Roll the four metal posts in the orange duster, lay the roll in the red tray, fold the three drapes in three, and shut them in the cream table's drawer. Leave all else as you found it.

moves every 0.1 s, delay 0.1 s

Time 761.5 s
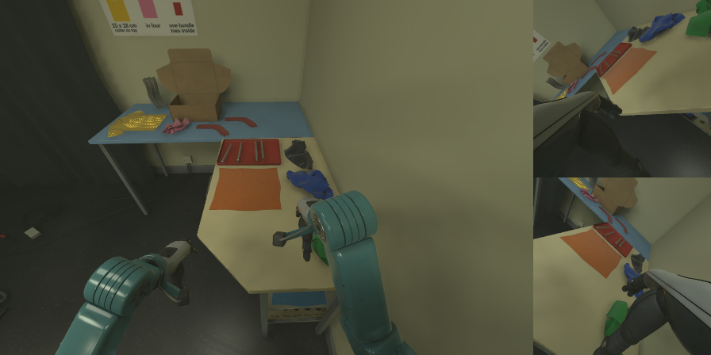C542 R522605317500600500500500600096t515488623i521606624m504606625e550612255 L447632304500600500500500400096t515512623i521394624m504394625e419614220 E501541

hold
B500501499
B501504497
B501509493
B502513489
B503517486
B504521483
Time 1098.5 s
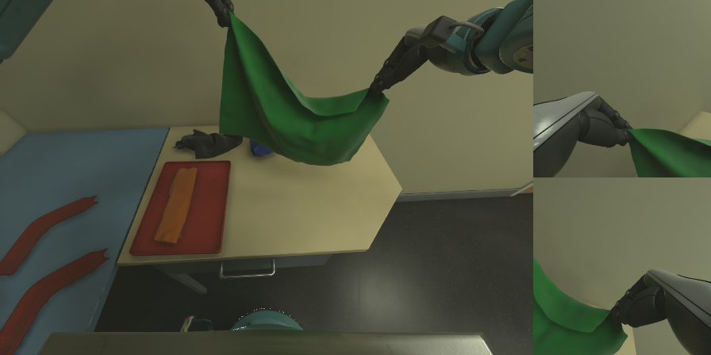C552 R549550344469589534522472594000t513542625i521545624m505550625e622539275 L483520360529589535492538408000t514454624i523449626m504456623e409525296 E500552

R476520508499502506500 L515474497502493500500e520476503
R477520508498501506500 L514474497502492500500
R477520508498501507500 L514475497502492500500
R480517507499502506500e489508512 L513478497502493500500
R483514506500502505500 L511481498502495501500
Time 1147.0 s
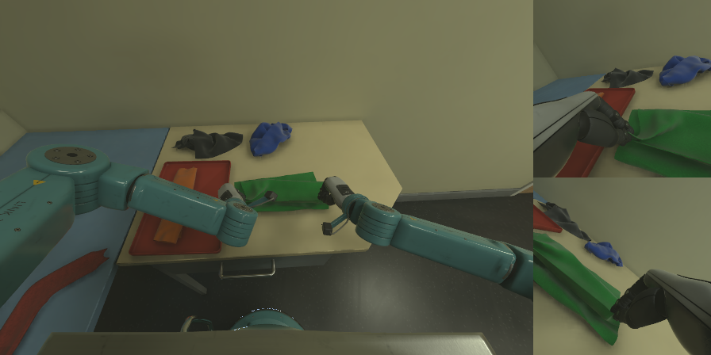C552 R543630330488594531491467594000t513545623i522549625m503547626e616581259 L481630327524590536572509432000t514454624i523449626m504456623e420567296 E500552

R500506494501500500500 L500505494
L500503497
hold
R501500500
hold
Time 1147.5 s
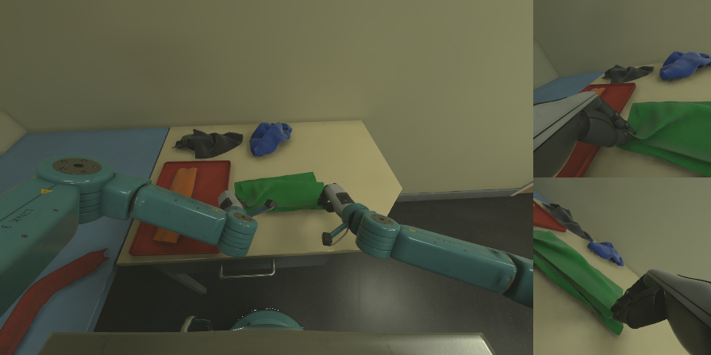C552 R543631328488594533490466594000t513545623i522549625m503547626e616582257 L481632325524590537572509432000t514454624i523449626m504456623e420568295 E500552

hold
R500496504499499500500 L499496502
R499491508498498500500 L499491505500500501500
R499485512497497500500 L498485508
R498480515496497500500 L498482510
R497478517495496499500 L497480512
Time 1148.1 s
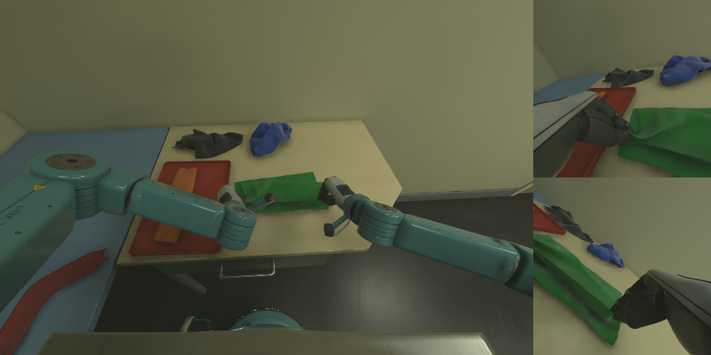C552 R542626332487595528487470595000t513545623i522549625m503547626e617579262 L480626328523590537572509432000t514454624i523449626m504456623e419565296 E500552

R497478518495496499500 L497480512500500501500e497484504
R498478517496496499500 L498479511e498484504
R498478516496496499500 L499479510e498486503
R498477514496497499500 L498479509e497487503
R498475511496498499500 L498478507e497488502
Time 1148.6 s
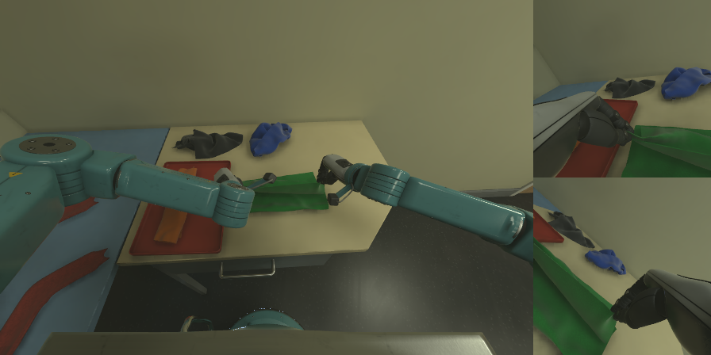C552 R541614341487597519480478596000t513545623i522549625m503547626e615571271 L479615334522590537572510432000t514454624i523449626m504456623e417557298 E500552

R499474508496499500500 L498478504e498488502
R499473506496499500500 L499476502e498487502
R500474505496500499500 L500476501e499487502
R500473505497500499500 L500476502
R499473505497500499500 L499477502500500501500
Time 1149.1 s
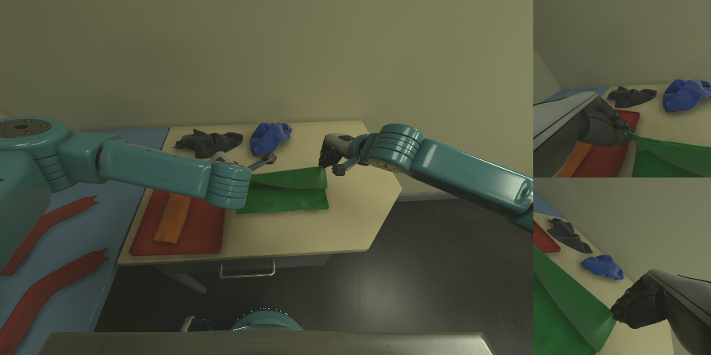C552 R540600344488599512479485597000t513545623i522549625m503547626e614564277 L479603335522590537572510432000t514454624i523449626m504456623e415550299 E500552

R499473504496500499500 L500477501
R500475501 L500478498
R501477498498500500500e501486505 L500479495
R501478494 L501480492
R502479492499500500500 L502481491e503488502
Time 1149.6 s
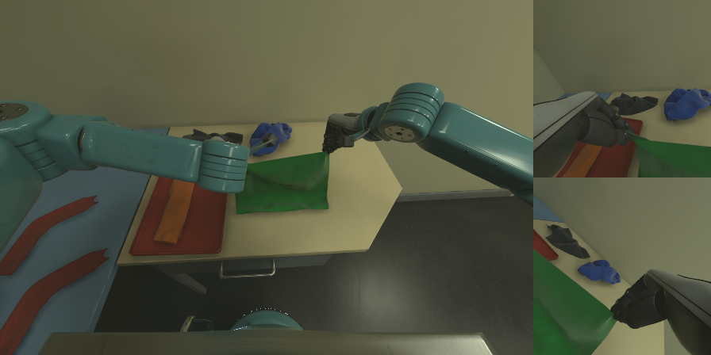C552 R540587343489599508479490597000t513545623i522549625m503547626e614558281 L479591333522590537572510431000t514454624i523449626m504456623e415545300 E500552

R502480491 L502481490
R502479491499500499500 L502481490
R502479491 L501482490e504485501
R501479491499499500500 L501482490e505477501
R502480491499500500500 L502481490e505474501
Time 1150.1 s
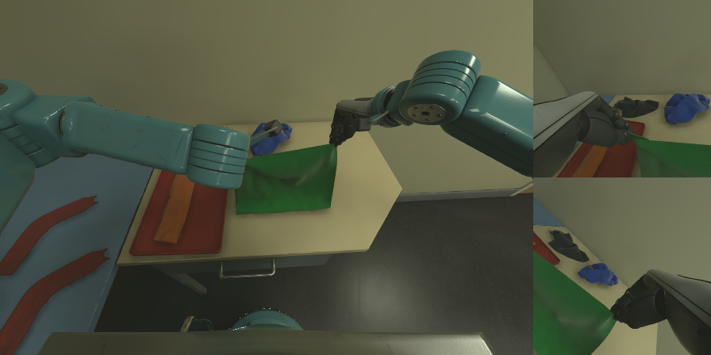C552 R541576339489599507478491597000t513545623i522549625m503547626e615553281 L480581328522590537572511432000t514454624i523449626m504456623e417537301 E500552

R503480492498500500500 L502482490e505480500
R502481492 L501483491e503487500
R501483493 L501486491e503488500
R501495495 L501496494e504493500
R501505499 L500505499
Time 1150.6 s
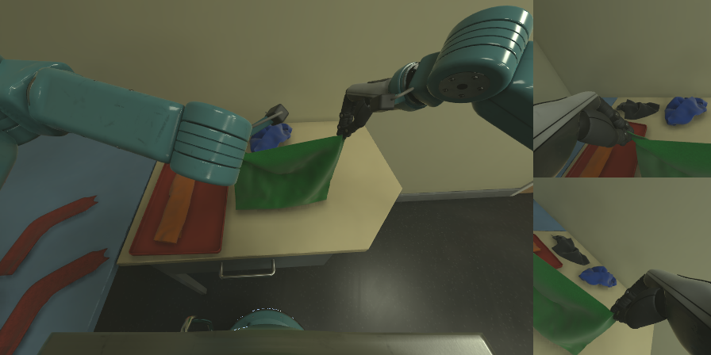C552 R542568335489599505478492597000t513545623i522549625m503547626e616549281 L481574323522590537572511432000t514454624i523449626m504456623e419529301 E500552

R500513503 L499512503
R499515507 L498514507
R498514511 L498513511
R498513514 L497512514
R498511515 L497511515
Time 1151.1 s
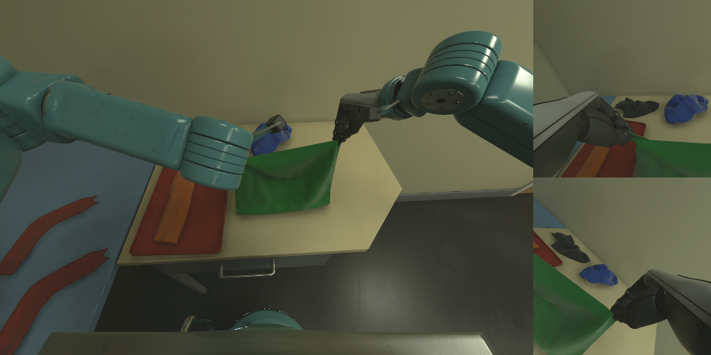C552 R541575339489599505478493597000t513545623i522549625m503547626e614552282 L480580328522590537572510432000t514454624i523449626m504456623e417533301 E500552

R497511515 L497511515
R498512515 L497512515
R498512515 L496512516
R498511515 L497511516
R498511515 L497511515e497502499
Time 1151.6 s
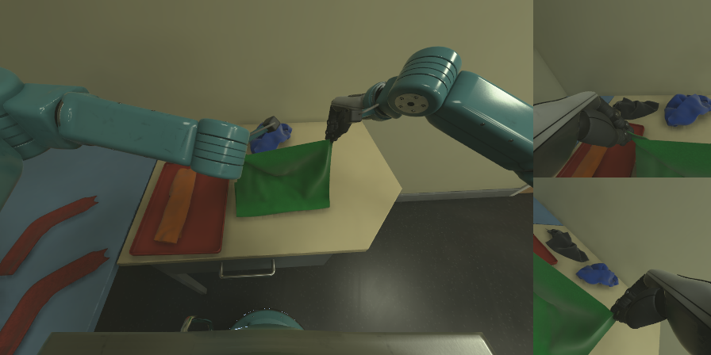C552 R540581347490599505478493597000t513545623i522549625m503547626e611555284 L479586336522590537572510431000t514454624i523449626m504456623e415536300 E500552

R497512515 L496511515
R498512515 L496511515
R498512514 L497513515
R498513513 L497514514
R498514512 L497514513
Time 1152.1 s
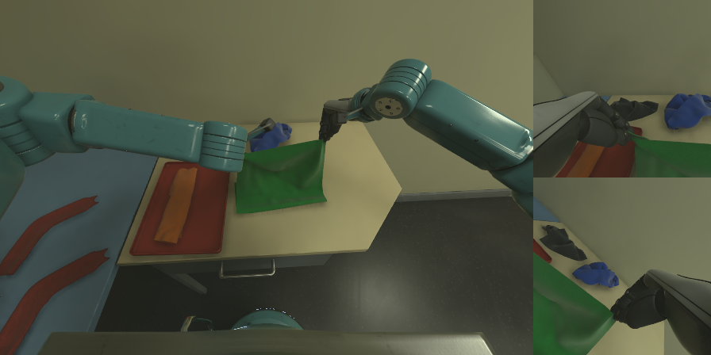C552 R538589355489599505478493597000t513545623i522549625m503547626e607558287 L477594344522590537572510431000t514454624i523449626m504456623e415539300 E500552

R498515512 L497515512
R499515512 L497515512
R499515512 L497515512e502504501
R498515511e494503505 L497515512
R498515511 L497515513
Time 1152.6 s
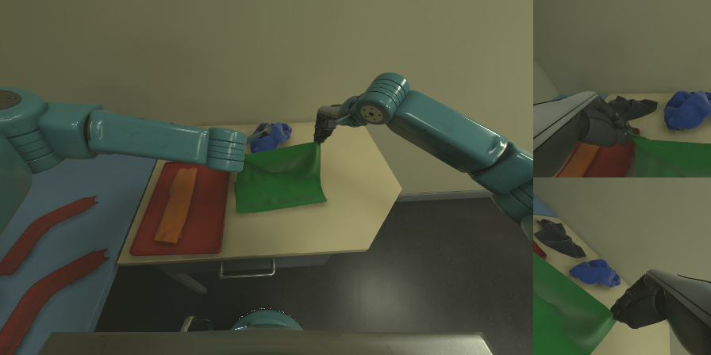C552 R537596361489599505478493597000t513545623i522549625m503547626e603561288 L476600349522590537572510432000t514454624i523449626m504456623e415542300 E500552

R499513512 L497515513
R499514511 L497514512
R499512509 L498512509
R499509507 L498509506
L499505504
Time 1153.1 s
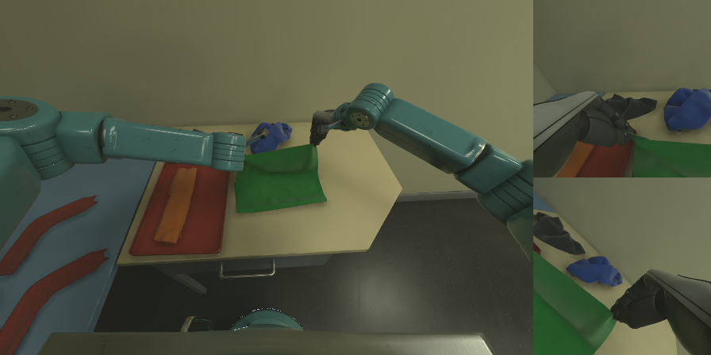C552 R536602366489599505478493597000t513545623i522549625m503547626e600563290 L475606355522590537572510432000t514454624i523449626m504456623e416546300 E500552

hold
hold
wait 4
R500503500 L500502500
R500506501 L499505500
R500511501501500500500 L499510501
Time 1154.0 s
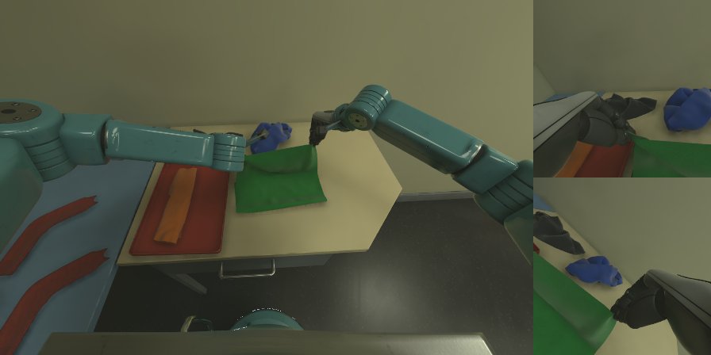C552 R536603366489599505479493597000t513545623i522549625m503547626e600564290 L475608355522590537572510432000t514454624i523449626m504456623e416547300 E500552

R500514501 L499513501501499500500
R500516501502500500500 L500515501
R500516500502500500500 L500514500
R500514497502500500500 L500513496500500499500e503504500
R501512492503500500500 L501510493e501503499
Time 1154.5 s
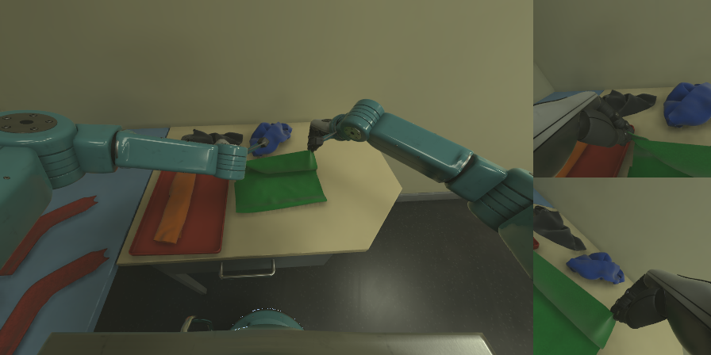C552 R536611367489599508479490597000t513545623i522549625m503547626e599568288 L475614355522590538573511432000t514454624i523449626m504456623e418551300 E500552

R502510488503500501500 L502508489e500505499
R503509486503500501500 L502508486e500506499
R503509486503499501500 L502508486
R503508486503499500500 L502506487
R502509485503500500500 L502507486
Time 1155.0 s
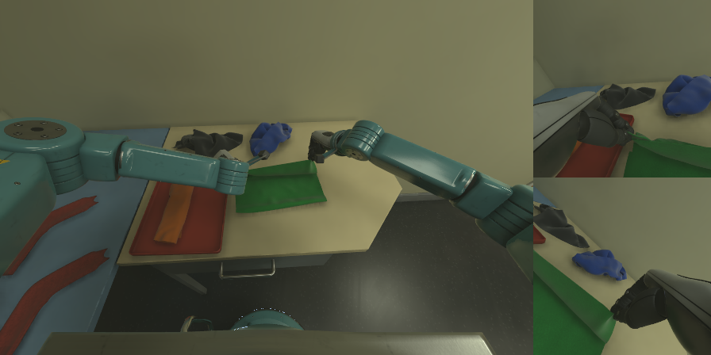C552 R537616360488598513478484596000t513545623i522549625m503547626e604572282 L476619349522590538573511432000t514454624i523449626m504456623e418554299 E500552

R503509485503500501500 L503507485
R503509485503500501500 L503507486
R503508485503500501500 L502507487
R502508485503500501500 L502508487e503504500
R503509485503500501500 L502507487
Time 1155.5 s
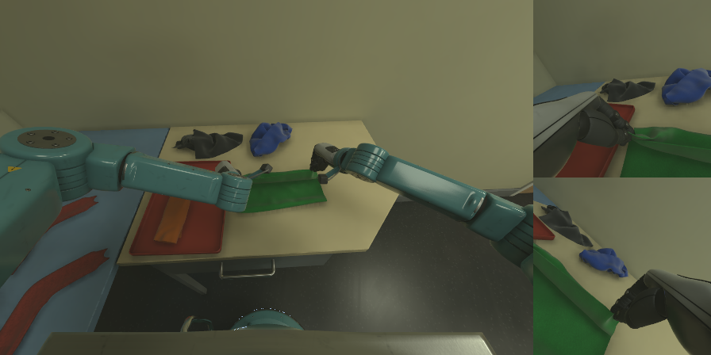C552 R539621352487597520479478595000t513545623i522549625m503547626e609576275 L477623341522590538573510432000t514454624i523449626m504456623e419557299 E500552

R503509485504500501500 L502507488
R503508485504500500500 L502508488
R502508485503500500500 L502508488
R503509486503500501500e507503488 L502507487
R503510486503500501500 L502507488
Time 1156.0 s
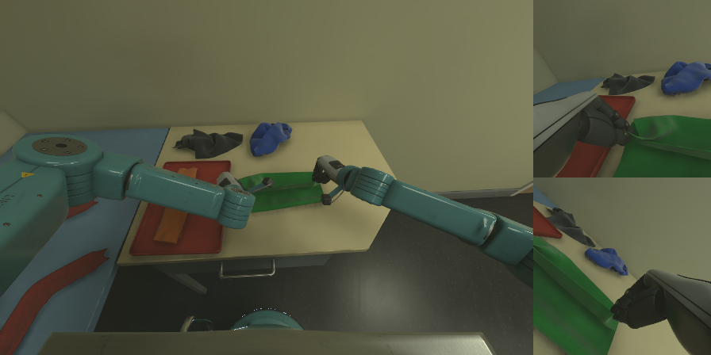C552 R540625345486596525479472594000t513545623i522549625m503547626e613579267 L479627335522590538573511432000t514454624i523449626m504456623e420561298 E500552

R502510486503500501500 L502509489
R502511487503500500500 L501509490e500513495
R503511489503500500500 L501508491e499515494
R502508491 L501507493
R501506494 L501505495
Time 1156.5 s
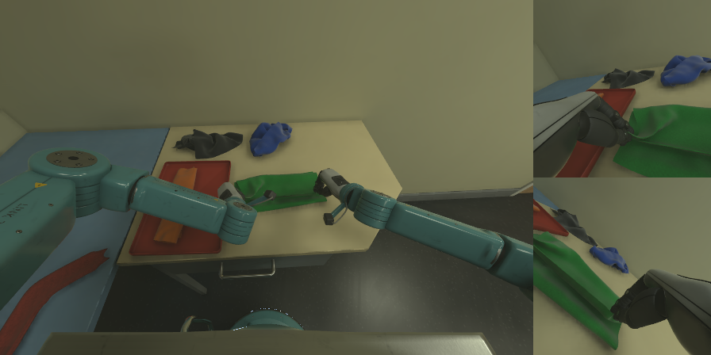C552 R541631338485594531479467592000t513545623i522549625m503547626e615582261 L480631330522590538573510432000t514454624i523449626m504456623e420566296 E500552

hold
R500501499
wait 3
Rm502491495 Lt504476489
Rt504514493i498489495m502497496 Lt503485493i497513495m500499500
Rt503498499i500505500m501507499 Lt501502498i498499498m500490501
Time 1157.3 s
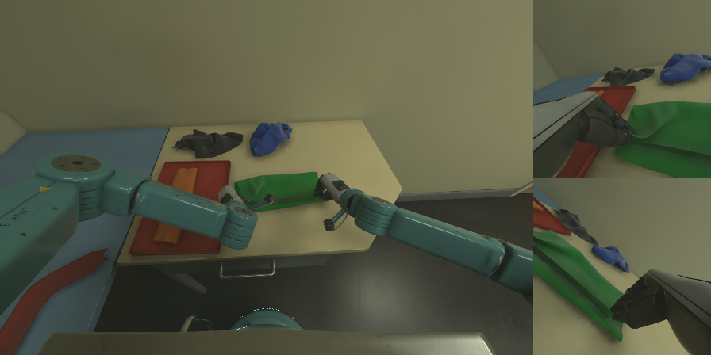C552 R541632337485594531479467592000t513545623i522549625m503548626e615582261 L480632329522590538573510432000t514454624i523449626m504456623e421567296 E500552

Rt502486501i500513501m500515500 Lt501515500i499489500m499486502
Rt502484502i500514501m500515500 Lt501517501i499487500m499482503
Rt501484502i498512499m501513500 Lt501519501i498487499m500485503
Rt500493501i499505499m501505500 Lt500509501i498493500
Rt500499500i499501499m500500501 Lt500502500i499499500
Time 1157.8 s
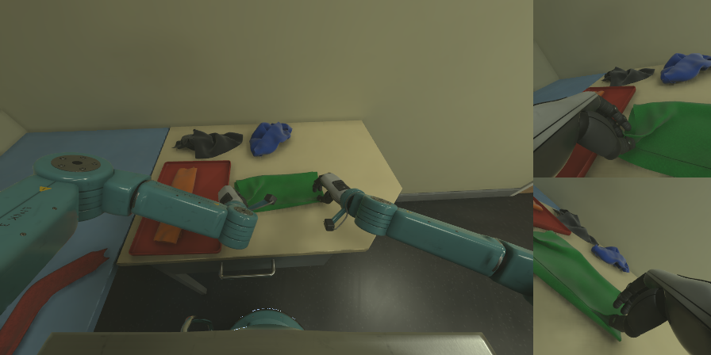C552 R541632337485594531479467592019t515530625i521564626m504565625e615582261 L480632329522590538573511432018t515470624i522436625m504438625e420567296 E500552

Ri500499500 Lt500498500
Lt500498500
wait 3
R501500499 L498500499
R502499497501500501500 L496499498500501500500
R503499494 L494498496
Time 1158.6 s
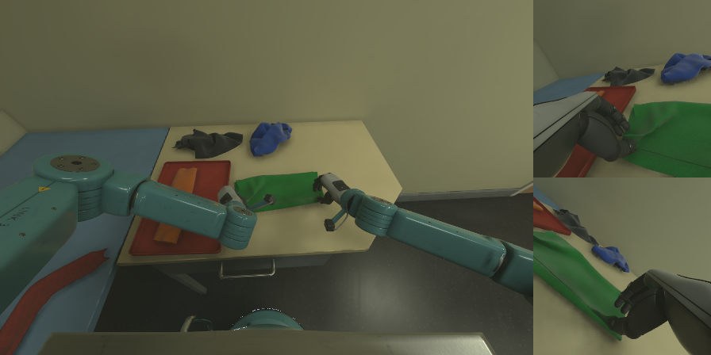C552 R542631337484594531480466592018t515530624i521564625m504563626e615582260 L479632328522590538572510432019t515470624i521437625m504436625e420567296 E500552

R504498492 L492497495500502500500
R504498491 L490496494500502501500
R504497490 L490495494500502501500e486500495
R505493492 L491492495499504501500e484501493
R505488494499499500500 L492488496498505501500
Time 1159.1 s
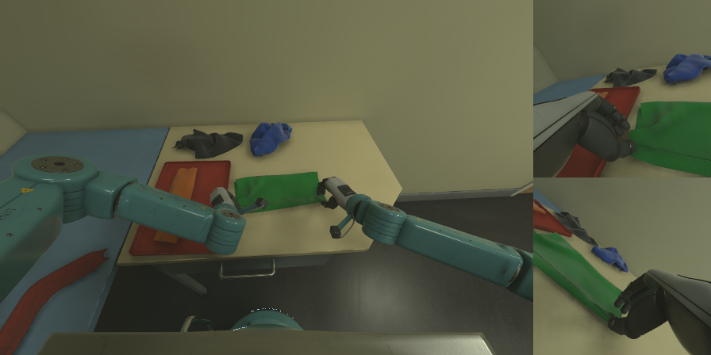C552 R544630332484594532480466592018t515530624i521564625m504563626e618580256 L474629325523590536569511429019t515470624i521437625m504436625e413566294 E500552

R505483497498499500500 L494483497498507502500
R505478499497500500500 L496478499498509503500
R505475499497500499500 L496476499497509504500
R504475499497500499500 L495476499497509504500
R504476500497500499500 L496477499498509503500e488477500
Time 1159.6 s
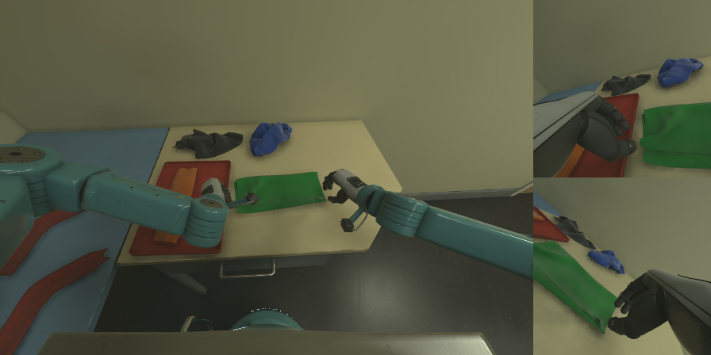C552 R547617331485595527479471593018t515530624i521564625m504563626e622573258 L471617324523593528555511418019t515470624i521437625m504436625e405557293 E500552

R504477500497500500500 L496478499498509503500
R504482500497500500500 L497483500498507503500
R502488500 L498488500499504502500
R501494500
hold
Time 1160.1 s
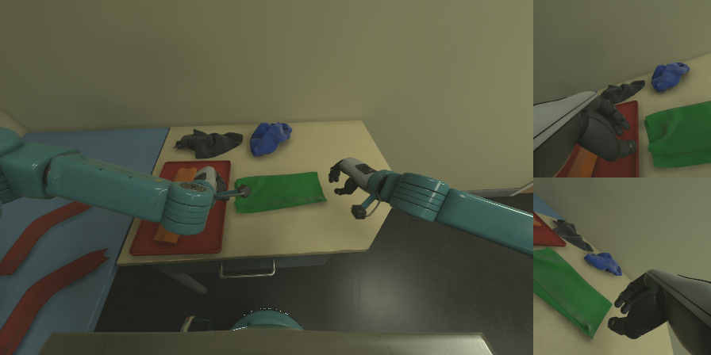C552 R548610331485596524479474594018t515530624i521564625m504563626e624568259 L470610323522595524548511413019t515470624i521437625m504436625e401550292 E500552

L500500500
hold
L501500501500501500500t500503500i500497500m500497500
L502500504500502501500t500509500i500491500m500491500
L503500509500504502500
L506500517501508503500t500506500
L508499525501511505500e504489504
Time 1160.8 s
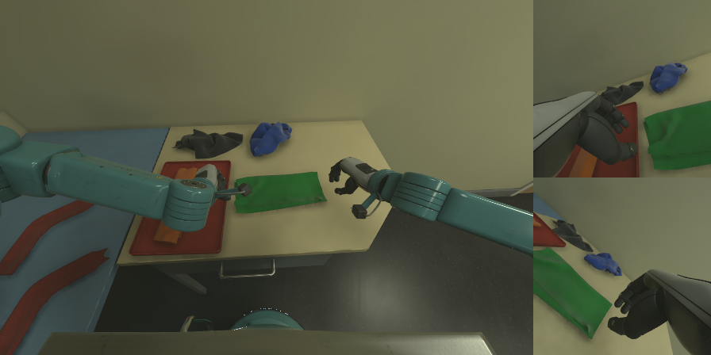C552 R548610331485596524479473594018t515530624i521564625m504563626e624568259 L471610326521595523543512411034t515478624i521429625m504429625e402549293 E500552

L510499529502513506500e506488505
L511500530502514506500e507490505
L511500530503514505500e507492504
L510500531503513505500
L511500531503513505500
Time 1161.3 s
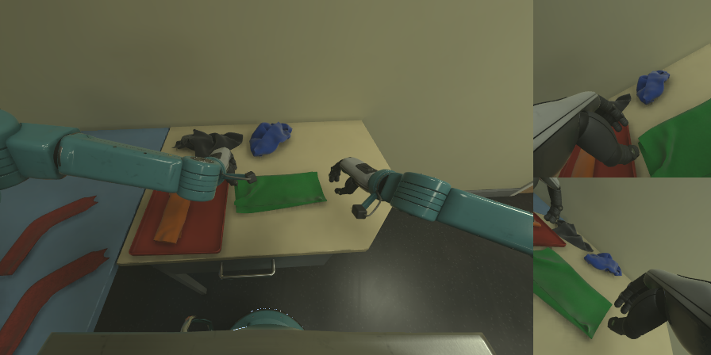C552 R548610331485596524479473594018t515530624i521564625m504563626e624568259 L476610342516596522519519404036t515479624i521428625m504428625e406544296 E500552

L511501531504514505500
L511503531504514505500
L510505531504513504500e513498506
L510508531504512504500e514500506
L510510531504512503500e515504506
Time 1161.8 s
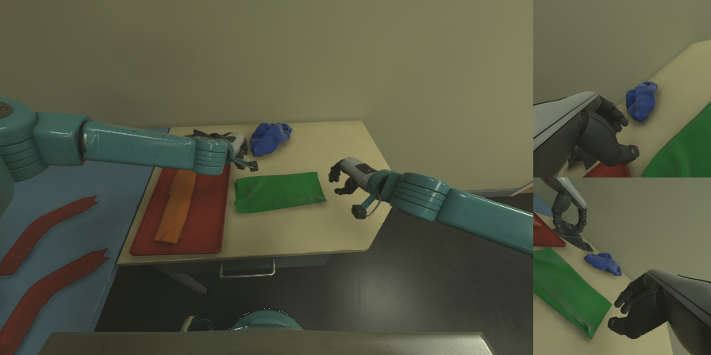C552 R548610331485596524479474594018t515530624i521564625m504563626e624568259 L482612359513596524493525403036t515479624i521428625m504428625e412543299 E500552

L511512531504512503500e516507505
L510512531505512503500e518508505
L510511530505512503500
L509512529505511502500
L508513525504509502500
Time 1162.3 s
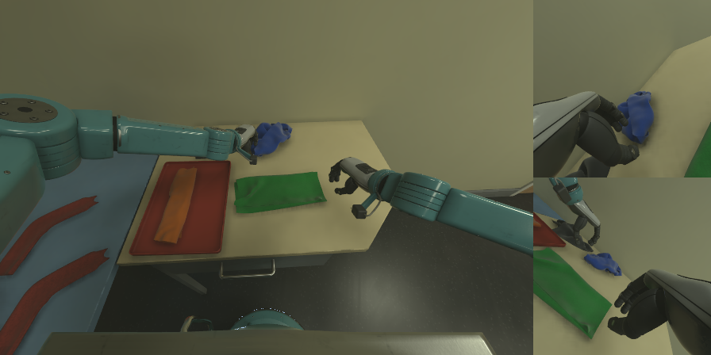C552 R548610331485596524479473594018t515530624i521564625m504563626e624568259 L487618377513595529469532410036t515479624i521428625m504428625e422547302 E500552

L507515520503507501500
L505516514502505500500
L503517509501502500500
L502517507
L503518506500500500500
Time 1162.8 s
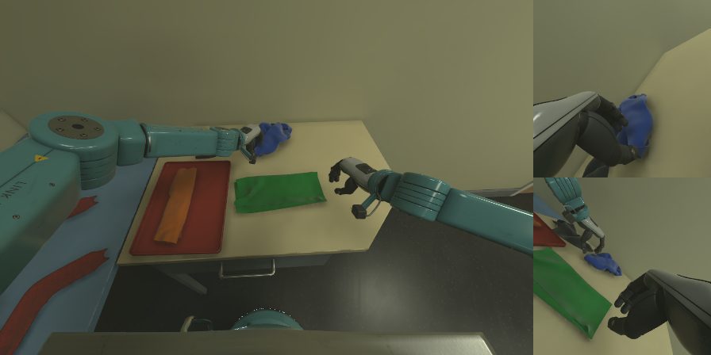C552 R548610331485596524479474594018t515530624i521564625m504563626e624568259 L490627384514594531462534414036t515479624i521428625m504428625e431555302 E500552

L502517505500501500500
L502515504
L501511504
L501507503
L501504501
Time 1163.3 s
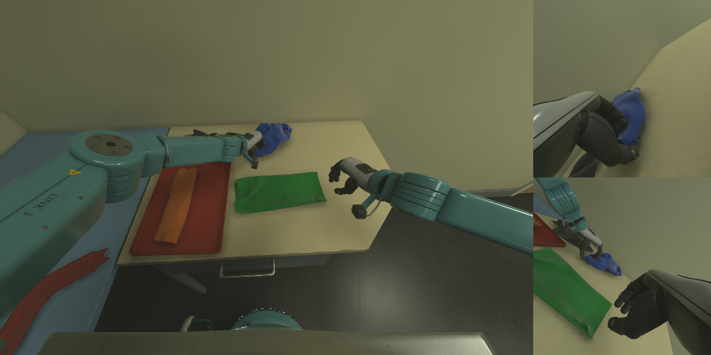C552 R548610331485596524479473594018t515530624i521564625m504563626e624568259 L491633387514594530461534414036t515479624i521428625m504428625e437561301 E500552

hold
L500500500
hold
Lt500497500i500503500m500502500
Lt500494500i500505500m500505500
Li500505500
Lt500495500i500505500m500505500
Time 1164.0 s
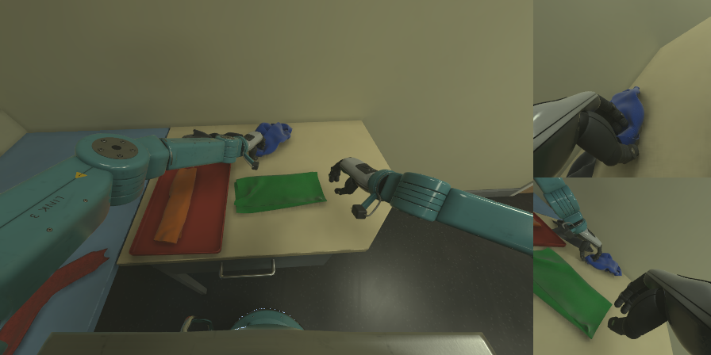C552 R548610331485596524479473594018t515530624i521564625m504563626e624568259 L491634387514594531461534414030t515475624i521431625m504430625e437562301 E500552

Lt500496500i500505500m500505500
Lt500496500i500505500
Lt500496500i500506500m500505500
Lt500496500i500506500m500505500
Lt500496500i500506500m500505500
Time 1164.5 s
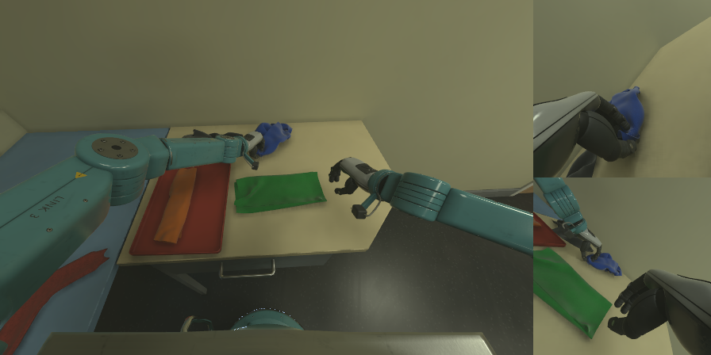C552 R548610331485596524479473594018t515530624i521564625m504563626e624568259 L491634387514594531461534414015t515469624i521439626m504438625e437562301 E500552

Lt500496500i500506500m500505500
Lt500495500i500506500m500505500
Lt500495500i500507500m500505500
Lt500495500i500507499m500505500
Lt500494500i500508498m500505500
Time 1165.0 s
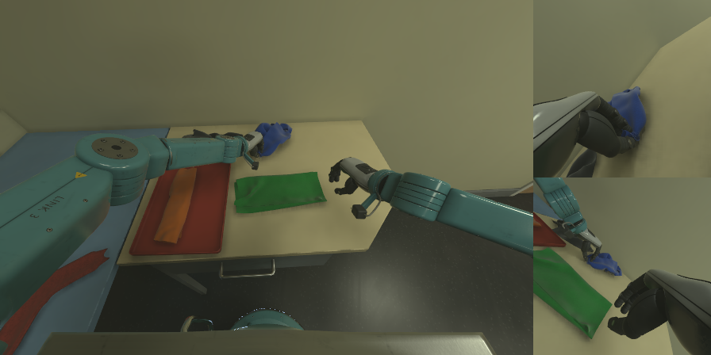C552 R548610331485596524479473594018t515530624i521564625m504563626e624568259 L491634387514594531461534414003t515464625i521447626m504445625e437562301 E500552

Lt500493500m500505500
Lt500495499m500506499
Lt500497498i499503499m500507499
Lt501485495i498509497m500505497
Lt502474491i498515494m501507496
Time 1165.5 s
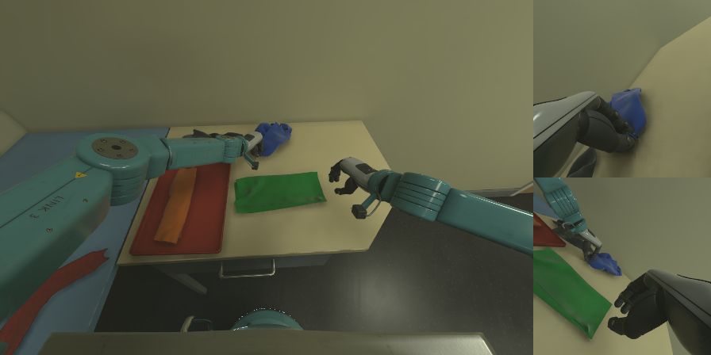C552 R548610331485596524479473594018t515530624i521564625m504563626e624568259 L491634387514594531461534414000t515465626i521449626m504450626e437562301 E500552

Lt504466486i498520491m501508494
Li497519491
hold
Lm500510495
Li497520491
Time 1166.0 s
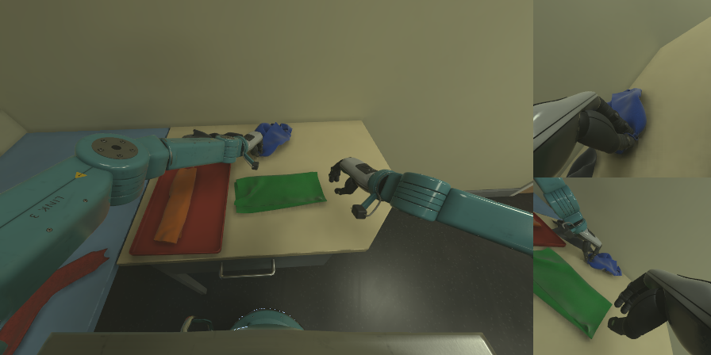C552 R548610331485596524479473594018t515530624i521564625m504563626e624568259 L491634387514594531461534414000t515463626i522449626m504448626e437562301 E500552

hold
hold
hold
L500498500
L500495500
L500490500501500500500
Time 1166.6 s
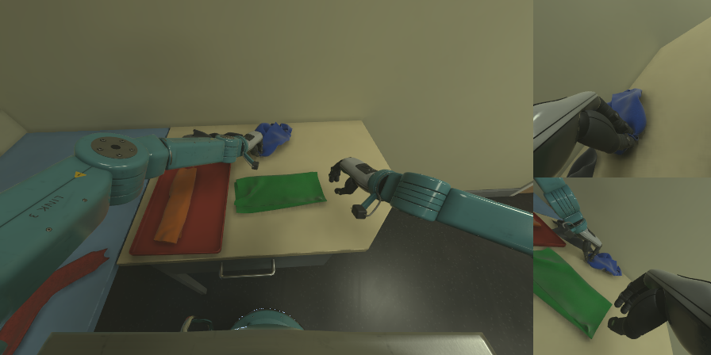C552 R548610331485596524479473594018t515530624i521564625m504563626e624568259 L491633387514594530461534414000t514463626i521450626m503449626e436561301 E500552

L501485500
L502480500
L502477500e494479505
L502475500501500499500e494477504
L502474500e494478503
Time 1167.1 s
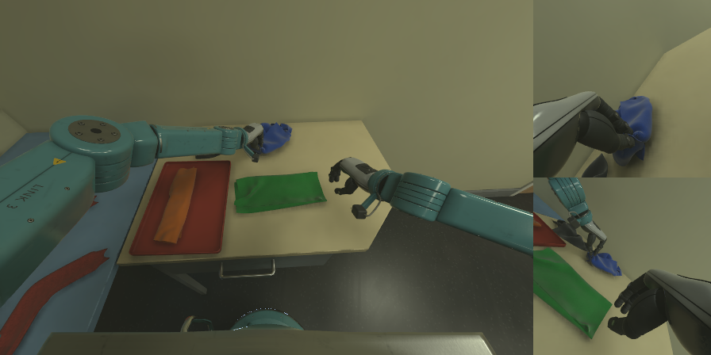C552 R548610331485596524479473594018t515530624i521564625m504563626e624568259 L492622387515594532461535415000t514463626i521450626m503449626e433552303 E500552

L502473500
L502473500501500500500
L502473500
L503472500e494484501
L503471500501500500500e494483500
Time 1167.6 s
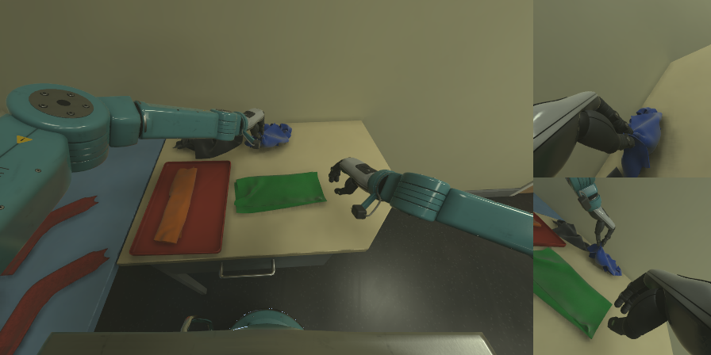C552 R548610331485596524479474594018t515530624i521564625m504563626e624568259 L493608387515593534462537415000t514463626i521450626m503449626e429542304 E500552

L503471499501500499500
L503469499501500499500
L503468498
L504467498501500500500
L504467498501500500500e499476497
